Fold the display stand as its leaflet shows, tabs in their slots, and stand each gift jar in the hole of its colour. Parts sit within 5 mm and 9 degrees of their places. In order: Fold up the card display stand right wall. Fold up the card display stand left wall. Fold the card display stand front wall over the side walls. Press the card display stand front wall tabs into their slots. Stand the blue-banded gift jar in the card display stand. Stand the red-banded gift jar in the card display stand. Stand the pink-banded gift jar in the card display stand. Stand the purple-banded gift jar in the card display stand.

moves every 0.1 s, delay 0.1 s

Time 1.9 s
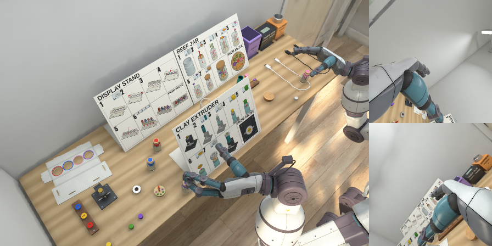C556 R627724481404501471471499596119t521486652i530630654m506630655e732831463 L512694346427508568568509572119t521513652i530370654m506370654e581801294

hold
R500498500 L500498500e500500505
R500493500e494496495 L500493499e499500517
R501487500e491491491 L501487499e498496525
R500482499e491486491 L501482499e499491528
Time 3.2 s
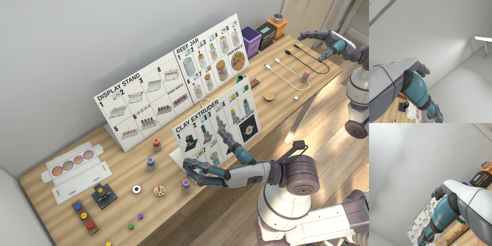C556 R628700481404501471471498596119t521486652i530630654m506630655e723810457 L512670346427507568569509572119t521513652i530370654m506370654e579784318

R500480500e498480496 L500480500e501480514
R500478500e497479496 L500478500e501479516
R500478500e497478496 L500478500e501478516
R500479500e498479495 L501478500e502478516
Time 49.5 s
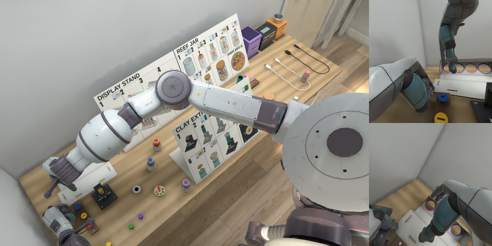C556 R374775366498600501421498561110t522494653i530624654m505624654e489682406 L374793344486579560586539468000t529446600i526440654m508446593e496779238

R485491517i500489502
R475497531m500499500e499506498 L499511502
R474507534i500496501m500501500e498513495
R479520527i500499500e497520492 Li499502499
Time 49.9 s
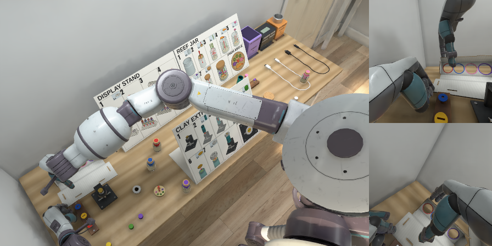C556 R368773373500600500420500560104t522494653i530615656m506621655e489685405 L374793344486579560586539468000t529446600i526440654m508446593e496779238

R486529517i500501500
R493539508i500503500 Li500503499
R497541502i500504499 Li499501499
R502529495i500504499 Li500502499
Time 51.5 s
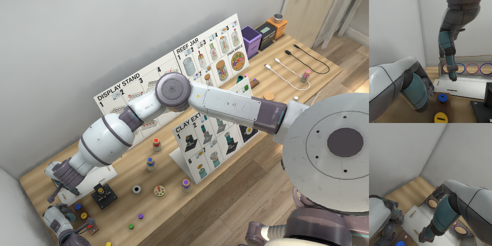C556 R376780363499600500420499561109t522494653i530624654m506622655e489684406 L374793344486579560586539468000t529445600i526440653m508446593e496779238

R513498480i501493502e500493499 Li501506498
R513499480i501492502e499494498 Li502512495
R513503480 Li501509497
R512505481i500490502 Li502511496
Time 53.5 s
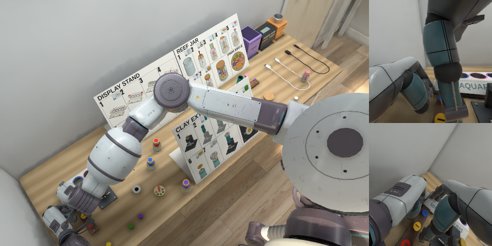C556 R390782344500600500420500560106t522496653i530620655m506625654e489681404 L374793344486579560586539468000t530447600i527446651m508446593e495779239

R502490534500500499500t500505500i500496500e510489524 L501495501498498499500
R494494540499506499500i500496500e508494518 L500478501499496499500
R487499542499512499500t500502500e504503510 L500466504502496498500i499499501
R484503541500515500500t500507501i500496500m500496500e501508503 L503469508504497497500i498492504
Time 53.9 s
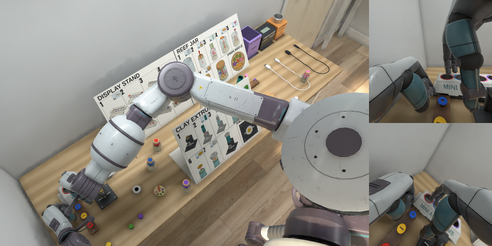C556 R390779359500600500422500562097t522502653i530614655m506625655e492679413 L374787345485579559588538471000t529445600i528450649m508446593e495779240

R489514526501510500500t499501500i500500499m500499500e498511496 L511484519507499494500i498492504
R495523511i500501500m500497500e498516496 L515498526511501491500i499495502
R499528502m500495500e499525499 L514507524511501492500
R500527500m500491499e501529502 L510510517508501495500
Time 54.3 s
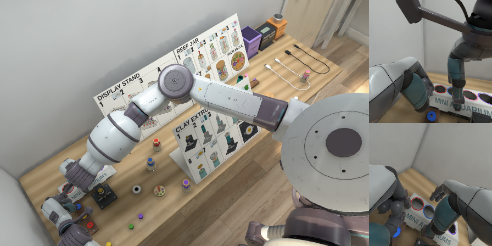C556 R386785368501600500430500571094t521503654i530613655m506622655e491686412 L379781353492573568592532476000t529445600i526441653m508446593e497782246

R500518500t501508500i500494500m500499500e501520501 L505512508
Rt501512500i500492500m500500501 L501511502501501499500
Rt501513500i500489500m500500501 L501508500
Rt500509500i500491500m500498500
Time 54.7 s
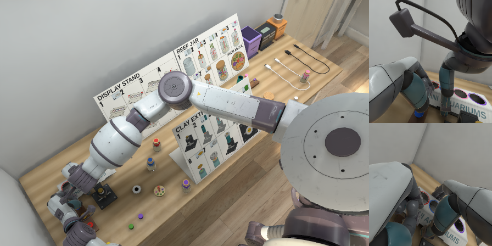C556 R386790369501600500430500571088t521506653i530612655m506618655e492691412 L381784356495569572592531477000t529445600i526441653m508446593e498783247

Rt499503500i500492500
Rt499499500i500494500m500500499
Rt499498500i500496500m500501499
Rt499501500i500494500
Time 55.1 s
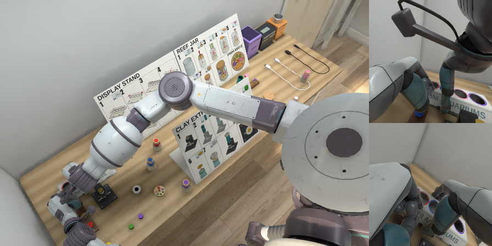C556 R386791369501600500430500571083t522510653i530610654m506617654e492691412 L381784356495569572592531477000t529445600i526441653m508446593e498783247

Rt500513500i500487500m500496500 L500506501
Rt500516499i499485500
Rt500518498i499482499m500493500 Li500501500
Rt500516498i500479499m500493500
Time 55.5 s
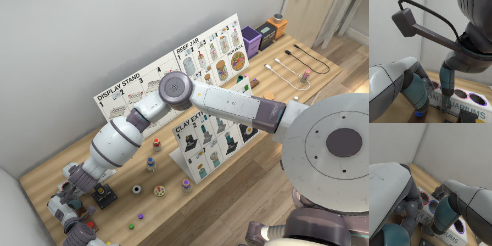C556 R386791369500600500430500571074t521516653i530609655m506613654e492691412 L381784356495569572592531477000t529445600i526441653m508446593e498783247

Rt501516498i500477498m500492499 Li500501500
Rt500517498i500475498m500493500 L500505501i500499500
Rt500519498 L500504501
Rt500521497i500475498m500496500 Li500501500
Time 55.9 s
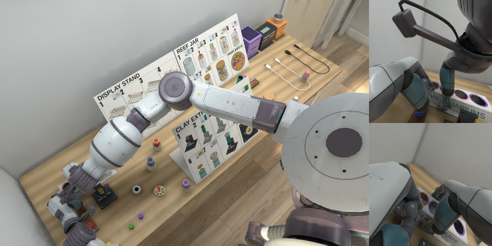C556 R386791369500600500430500571067t522518653i530606654m506605654e492691412 L381784356495569572592531477000t529445600i526442653m508446593e498783247

Rt501522496i500475497 L500503501
Rt501523496 Li500501500
Rt501524496i500475497 L500502501i500499500
Rt502526495i500473496m500494499 L500502501i499497500
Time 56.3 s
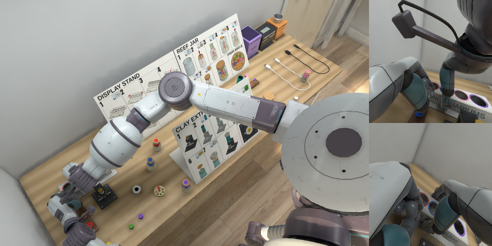C556 R386791369500600500430500571062t521520653i530602654m506602654e492691412 L381784356495569572592530477000t529445600i526443653m508446593e498783247

Rt502527495i500472496m500493499 L500501501
Rt503528495 Li499498500
Rt504530494
hold
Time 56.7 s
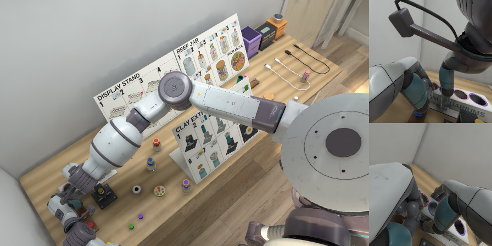C556 R386791368500600500430500571061t520520653i531601655m506601654e492691412 L381784357496569572592530477000t529446600i526441653m508446593e498783247

Rt504529494i499475496m500496499
Rt504527495i499477497 Li500498501
Rt504525496m500497500
Rt504524496i499478497 L499501500
Ri499477497 Li499500500
Rt504523496 Li500501500
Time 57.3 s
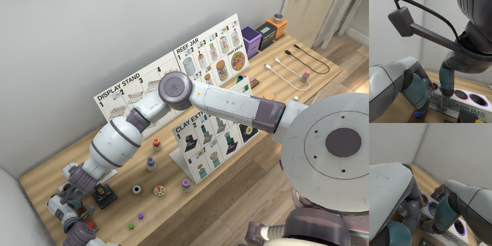C556 R386791368500600500430500571061t520520653i531601655m506601654e492691412 L381784357496570572592530477000t529445600i526439654m508446593e498783247

hold
Rm500497499 L500500500
Rt502512499i499489499m500499500 L500503500i500501500
Rt499500500i500500501m500500501 L500507500i500502499
Rt500499500i500501500m500501500 L500510500
R500499500 L500511500
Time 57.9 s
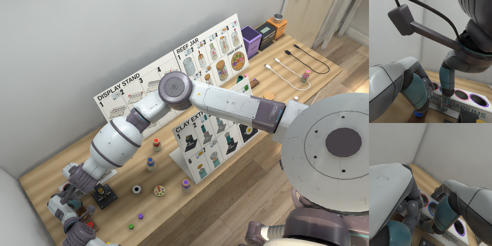C556 R386791368500600500430500571065t520517653i530603655m506602655e492691412 L381785357495569572592531477000t529446600i526440654m508446593e498783247

Rt500501500i500499500m500501500 L500512500i499500500
Rt500501500i500499500m500501500 Li500499500
Rt500496500i500503500m500505500 Li499500500
Rt500492500i500505500m500505500 Li500501500
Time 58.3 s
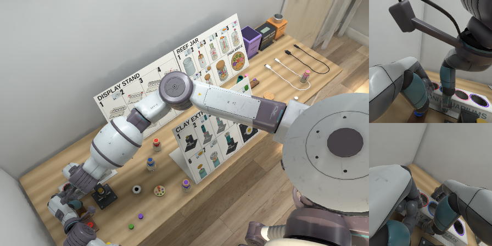C556 R386790368500600500430500571067t520516653i531605655m506604655e492691412 L381785357495569573592531477000t529446600i526440654m508446593e498783247

Rt501493500m500503500
Rt501497500i499501500
Ri499498500m500498500
R497501501i500497500
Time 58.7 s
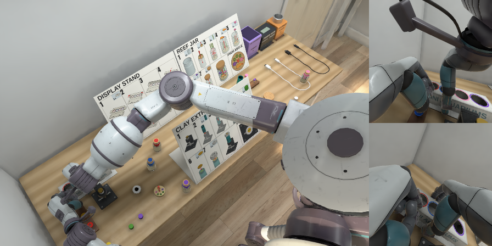C556 R386790368500600500430500571078t521510653i530608655m506607654e492691412 L381785357495569573592531477000t529445600i526440654m508446593e498783247

R496502501
R497502501
hold
Li500502499
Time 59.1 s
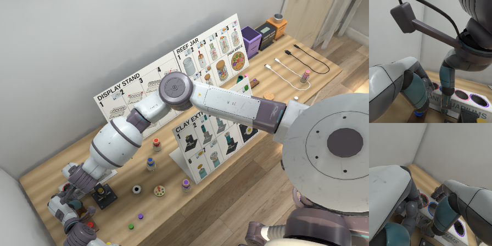C556 R386791369500600500429500571076t521510653i530606655m506606655e491691412 L381785357495569573592531477000t529445600i526440654m508446593e498783247

hold
Rt500503500i500498500m500497500 L500509500
R498502500t500506500i500495500m500493500 L500505500i499500500
Rt500509500i500492500m500495500 L500502500i499499500
R499502500t500504500i500496500m500495500 L500501500
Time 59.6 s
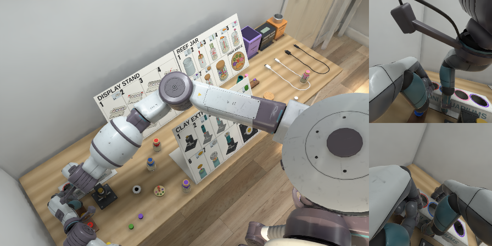C556 R386791369500600500429500571069t521513653i530603655m506601655e491692412 L381785357495569572592531477000t529445599i526440654m508446593e498783247

Rm500499500 L500501500
Rt501517499i499490499m500495499 L500500500i499498501
Rt502531495i499481497m500491498 Li499498501
Rt503536493i499478496m500489497 Li499500500
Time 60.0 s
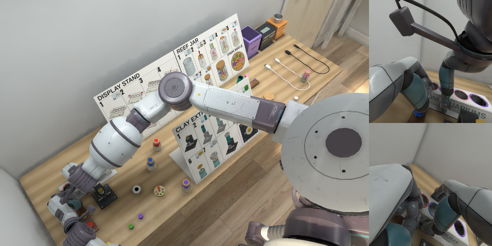C556 R385791369501600500429500571065t521514653i530601655m506600655e491692412 L381785357495569572592530477000t529445599i525438654m508446593e498783247

Rt503535492i500475495m500486497 Li501505498
Rt503534493i500476496 L500500500
Rt503532494i500477497 L500502500i501505498
Rt502529494i500480497m501489498 L500505500i500503499
R500502500t502526496i500483498m501491499 L500508500
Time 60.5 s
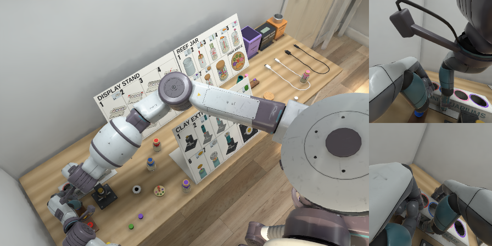C556 R385791369500600500430500571060t521517653i530599655m505597654e492691412 L381785357495569572592530477000t529445599i526442653m508446593e498783247

Rt502522497i500486498m500492499 L501509500i500503499
Rt501520497i499487498m500493499 L501510500i501505498
Rt501518498i499488499
Rt501517498 Li501506498
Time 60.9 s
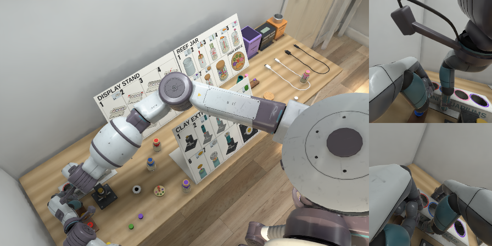C556 R386791369500600500430500571061t521517653i530599655m506598654e491692412 L381785357495569572592531477000t529445599i526442653m508446593e498783247

Rt501518498 Li501506497
Rt501519497i500487498
Rt501511499i500493499m500496499 L501510501
Rt500501500i500499500m500499500 L501511500
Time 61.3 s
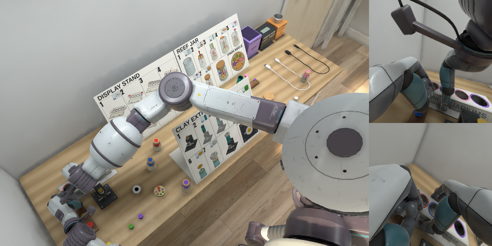C556 R386791369500600500429500571061t521517653i530599655m506598654e491692412 L380785357495569572592531477000t529445600i527443652m508446593e498783247

Rt500499500i500501500m500501500 L501512500i500505498
R499501500 L501511500499500499500i500506498
R499500500t500499500i500501500m500501500 Li501506498
Rm500501500 Li501509496
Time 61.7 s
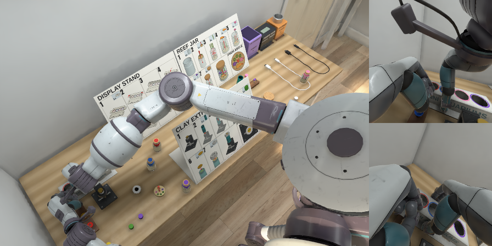C556 R386791369500600500429500571064t522516653i530601655m506600655e491692412 L380785357495569573592531477000t529445599i526443652m508446593e498783247

Rt500495500i500504500m500504500 Li502510496
Rt500494500i500507500m500506500
Rt500496500i500505500
Ri500501500 Li500506497
